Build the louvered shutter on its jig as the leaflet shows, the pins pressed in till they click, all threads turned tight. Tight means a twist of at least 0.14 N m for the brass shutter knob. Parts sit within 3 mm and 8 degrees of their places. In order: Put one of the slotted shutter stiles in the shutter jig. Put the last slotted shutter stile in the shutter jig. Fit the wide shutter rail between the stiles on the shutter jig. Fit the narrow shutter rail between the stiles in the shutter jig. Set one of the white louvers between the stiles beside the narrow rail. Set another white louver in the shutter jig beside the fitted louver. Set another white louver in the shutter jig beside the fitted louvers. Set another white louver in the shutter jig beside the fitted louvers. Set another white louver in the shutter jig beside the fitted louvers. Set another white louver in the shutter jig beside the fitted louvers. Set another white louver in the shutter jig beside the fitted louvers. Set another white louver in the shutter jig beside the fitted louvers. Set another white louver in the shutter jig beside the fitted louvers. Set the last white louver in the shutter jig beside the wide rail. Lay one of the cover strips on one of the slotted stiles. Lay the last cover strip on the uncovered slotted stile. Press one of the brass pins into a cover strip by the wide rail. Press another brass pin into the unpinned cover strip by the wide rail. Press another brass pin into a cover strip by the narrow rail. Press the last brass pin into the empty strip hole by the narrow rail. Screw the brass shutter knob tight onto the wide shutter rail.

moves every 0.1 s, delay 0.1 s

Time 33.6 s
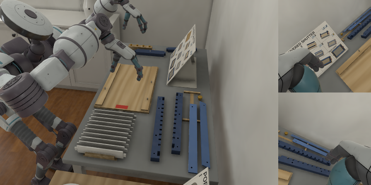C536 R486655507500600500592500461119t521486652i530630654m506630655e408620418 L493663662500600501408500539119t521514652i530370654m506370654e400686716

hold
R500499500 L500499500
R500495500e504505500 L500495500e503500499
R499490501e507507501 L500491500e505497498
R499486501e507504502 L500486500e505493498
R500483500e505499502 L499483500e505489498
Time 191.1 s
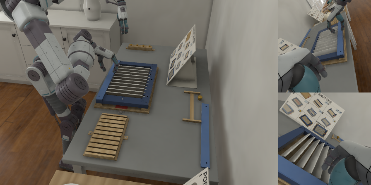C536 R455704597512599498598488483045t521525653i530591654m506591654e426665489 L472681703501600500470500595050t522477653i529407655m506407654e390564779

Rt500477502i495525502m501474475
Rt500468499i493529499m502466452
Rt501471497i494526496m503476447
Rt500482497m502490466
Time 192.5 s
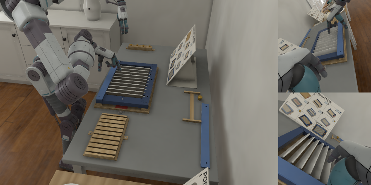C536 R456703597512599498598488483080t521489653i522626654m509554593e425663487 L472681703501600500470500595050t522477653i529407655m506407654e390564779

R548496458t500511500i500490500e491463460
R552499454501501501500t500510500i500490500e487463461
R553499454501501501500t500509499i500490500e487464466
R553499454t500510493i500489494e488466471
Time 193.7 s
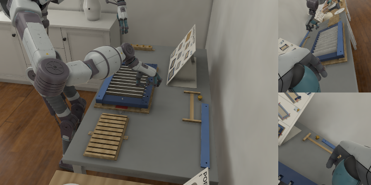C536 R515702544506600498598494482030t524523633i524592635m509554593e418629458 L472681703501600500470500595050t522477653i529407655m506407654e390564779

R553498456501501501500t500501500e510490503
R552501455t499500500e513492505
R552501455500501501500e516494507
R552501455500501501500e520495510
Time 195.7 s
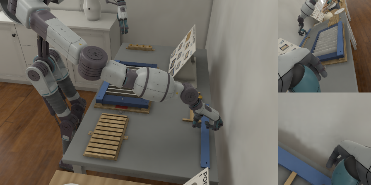C536 R586723481500600499598500479029t524524634i525592635m509554593e452632489 L472681703501600500470500595050t522477653i529407655m506407654e390564779

hold
hold
hold
R500503501502500499500
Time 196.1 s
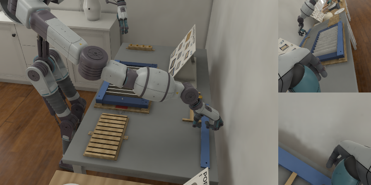C536 R586723482500600499598500479029t524524634i525592635m509554593e453632489 L472681703501600500470500595050t522477653i529407655m506407654e390564779

R501506502504500498500
R501510503507500498500
R501511503508500499500
R500513502507500499500
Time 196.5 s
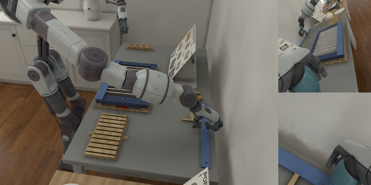C536 R587725483502600505598499479029t524524634i525592635m509554593e452634490 L472681703501600500470500595050t522477653i529407655m506407654e390565779

R500512502506501498500
R500510502
R500508501501500500500
R500506500
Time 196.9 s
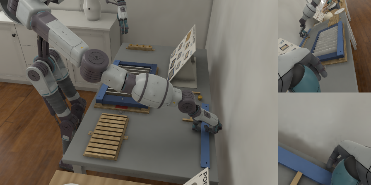C536 R587730484503599513598499479029t524524634i525592635m509554593e453637493 L472681703501600500470500595050t522477653i529407655m506407654e390564779

hold
Rt501500500
hold
Rt500502500i500498500
Rt500505500i500495500
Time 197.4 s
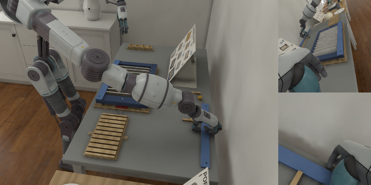C536 R587731484503599513598500479029t524524633i525592635m509554593e454638495 L472681703501600500470500595050t522477653i529407655m506407654e390565779

hold
Rt500505500i501495500
Ri501496500
Ri500496501
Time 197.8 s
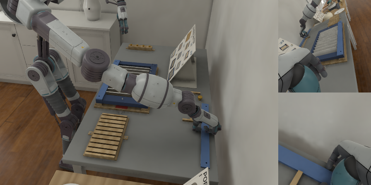C536 R587731484503599513598500479022t524529633i525587635m509554593e454638495 L472681703501600500470500595050t522477653i529407655m506407654e390565779

Rt500502501i500496501
Rt500502499i500497499m500500498
Rt501508498i502492497m500499496
Rt501512496i502488495
R500500500m500500496
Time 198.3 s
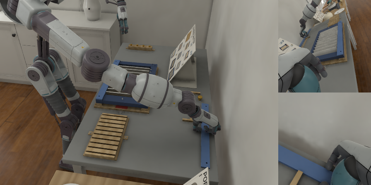C536 R587731484503599513598500479018t524530633i526584635m509554590e454638495 L472681703501600500470500595050t522477653i529407655m506407654e390565779

R500492500t501514496i502486495m500500496
R500482500m500500496
R496468502m500500496e487483470
R487461506m500500496e480478461
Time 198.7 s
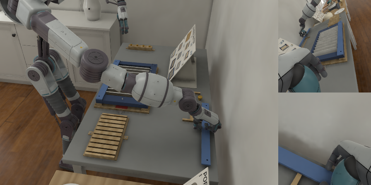C536 R587726484503599513598500479018t524530634i526584635m509554586e452636492 L472681703501600500470500595050t522477653i529407655m506407654e390564779

R474461512e469479453
R463465518m500500496e462482452
R453477523e458488456
R449483525502499500500e458491461
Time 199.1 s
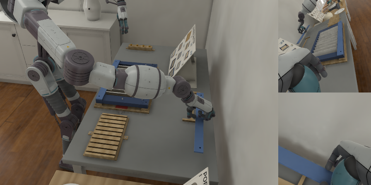C536 R578712489503599512598499479018t524531634i526584635m509554582e441628474 L472681703501600500470500595050t522477653i529407655m506407654e390564779

R447489526m500502498e460493468
R445496527e462496473
R446499528502499501500e464498477
R445500528e466499480
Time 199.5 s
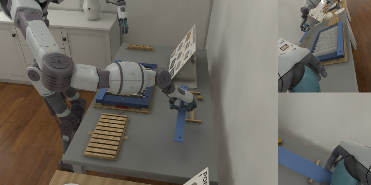C536 R554707501505599513598498479019t524531634i526584635m509556579e423625460 L472681703501600500470500595050t522477653i529407655m506407654e390565779

R446500528e468499483
R447501530501499501500e471499486
R449501532
R450502535501499501500
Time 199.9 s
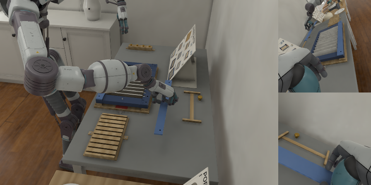C536 R532707513504599514598499480019t524531634i526584635m509556578e410625453 L472681703501600500470500595050t522477653i529407655m506407654e390564779

R454501540501499501500
R459501544501499501500e493506499
R467500550501499501500
R476501555
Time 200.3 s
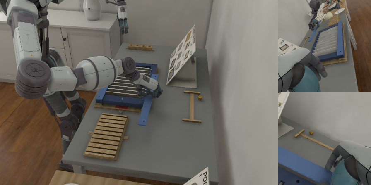C536 R514707530504599515598499481019t524531634i526584635m509556578e402627451 L472681703501600500470500595050t522477653i529407655m506407654e390564779

R488501559501499501500
R500500559501499501500e533522525
R510500559e539521530
R516501558e542521535
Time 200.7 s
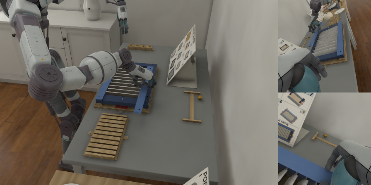C536 R511707554503599516598500482019t524531634i526584635m509556578e411635458 L472681703501600500470500595050t522477653i529407655m506407654e390564779

R517504557e540522538
R516507554e537522539
R513511542e527519532
R509516528e515515522
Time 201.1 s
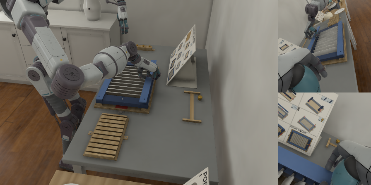C536 R518709577503599517598500482019t524531634i526584635m509556578e427644473 L472681703500600500470500595050t522477653i529407655m506407654e390564779

R504512512
hold
hold
R499500500
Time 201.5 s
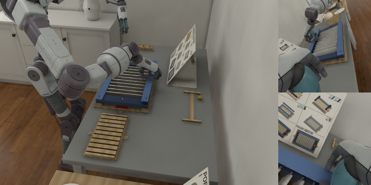C536 R520713581503599516598500482019t524531634i526584635m509556578e432648479 L472681703501600500470500595050t522477653i529407655m506407654e390564779

hold
hold
hold
hold
hold
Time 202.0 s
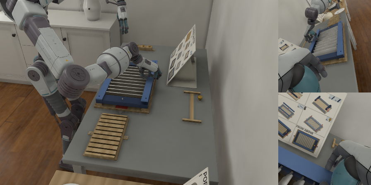C536 R519713582503599516598500482019t524531634i526584635m509556578e432648479 L472681703501600500470500595050t522477653i529407655m506407654e390564779

R502503499500500502500
R504506498500499504500
R504508499
R502509499
R499509500
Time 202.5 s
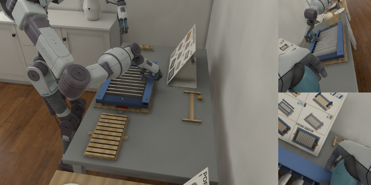C536 R520715581499599516598503483019t524531634i526584635m509556578e432648479 L472681703501600500470500595050t522477653i529407655m506407654e390564779

R499506500
R498505500
R498504500
R498503500
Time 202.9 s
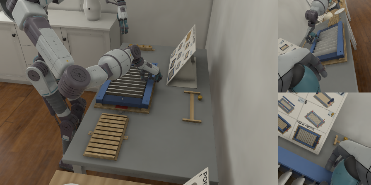C536 R520718581500599517598503483019t524531634i526584635m509556578e432650480 L472681703501600500470500595050t522477653i529407655m506407654e390564779

hold
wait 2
Lt500501501i500498501m500501500
Lt500508502i499489502m500511496
Lt500521502i496476501m501530475
